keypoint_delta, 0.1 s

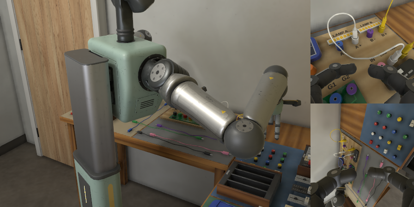R 429 563 1166, 21 70 68, -10 71 -70, 16, tips 0 -18 129, 23 102 129, 0 16 130, -23 102 129. L 292 765 1626, 78 53 33, 40 -1 -92, 16, tips 0 18 129, 23 -102 130, 0 -16 131, -23 -103 129. Base. Camera 849, -1 40 92, 100 3 0

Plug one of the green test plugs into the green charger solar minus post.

R500500500500503497501497503t500499500i500500500m500500500r500500500 L496498498502499495498500504t500500500i500500500m500500500r500499500 B500500500
